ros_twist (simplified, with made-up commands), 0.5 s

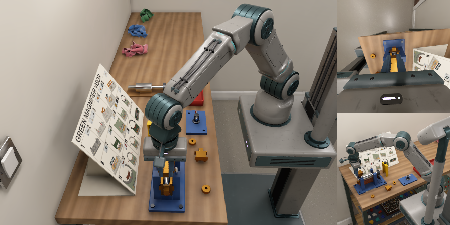R 472 412 1039, 0 0 -100, 100 1 0, 15. Base. Camera 431 913 1684, 4 -76 -65, -100 -4 -2

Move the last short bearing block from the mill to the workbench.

twist: {linear: {x: -0.095, y: -0.092, z: 0.021}, angular: {x: 0.00, y: 0.00, z: 0.00}}
gripper: {position: 0.000}
cmd_vel: {linear: {x: 0.000, y: 0.000}, angular: {z: 0.000}}
